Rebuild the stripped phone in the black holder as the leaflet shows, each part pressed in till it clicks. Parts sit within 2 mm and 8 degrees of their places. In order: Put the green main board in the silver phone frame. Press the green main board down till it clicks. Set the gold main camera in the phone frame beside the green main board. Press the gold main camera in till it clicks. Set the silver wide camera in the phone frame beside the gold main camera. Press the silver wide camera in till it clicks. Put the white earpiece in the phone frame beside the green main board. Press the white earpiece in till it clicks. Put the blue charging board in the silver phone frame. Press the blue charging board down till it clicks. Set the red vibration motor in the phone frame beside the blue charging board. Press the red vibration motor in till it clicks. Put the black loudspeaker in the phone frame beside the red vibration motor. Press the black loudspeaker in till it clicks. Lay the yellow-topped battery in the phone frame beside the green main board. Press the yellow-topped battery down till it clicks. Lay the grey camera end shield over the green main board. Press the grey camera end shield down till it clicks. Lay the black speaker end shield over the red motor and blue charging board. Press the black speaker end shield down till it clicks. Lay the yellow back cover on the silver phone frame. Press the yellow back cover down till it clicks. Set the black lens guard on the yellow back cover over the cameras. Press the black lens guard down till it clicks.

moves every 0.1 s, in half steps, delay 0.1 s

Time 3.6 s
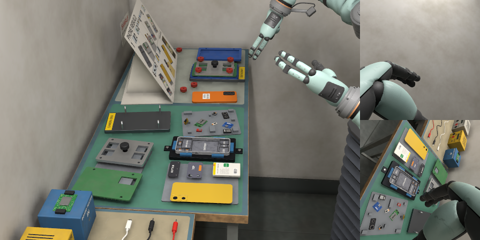C532 R554649581483585550443533425081t513490603i518589604m503590605e596613647 L553608469461483590581539543081t513510603i518411604m503411605e634676414

R528524525525462475500e506490500
R521514518516474482500e504496501
R514506511508486492500e503498500
R507500504503494497500
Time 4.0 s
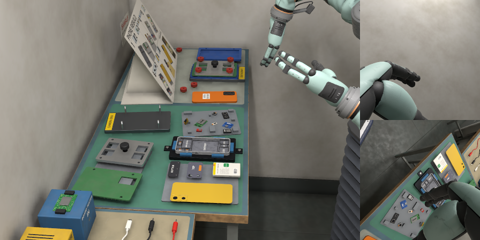C532 R560654587482578560470554421081t513490603i518589604m503590605e598610647 L553608469461483590581539543081t513510603i518411604m503411605e634676414

hold
hold
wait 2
R503494500
hold
